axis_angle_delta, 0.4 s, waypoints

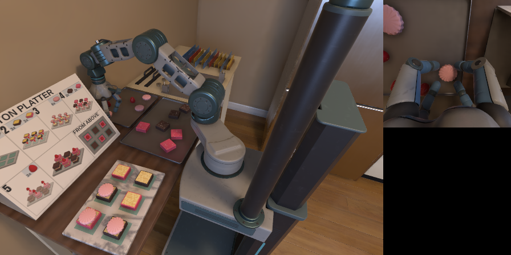R 665 -118 30, 0 0 -100, 71 70 0, 54, tips 0 -37 157, 36 0 157, 0 37 158, -36 0 157. Base. Camera 19 500 645, 24 -72 -66, -93 -36 5

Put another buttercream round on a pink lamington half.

position: 0.0 0.0 -0.9; rotation: 0.02 -0.99 -0.10 0.1; gripper: 2.7; thumb: 0.0 0.8 0.0; index: -0.9 0.0 0.0; middle: 0.0 -0.7 0.0; ring: 0.8 0.0 0.0
base: 0.0 0.0 0.0
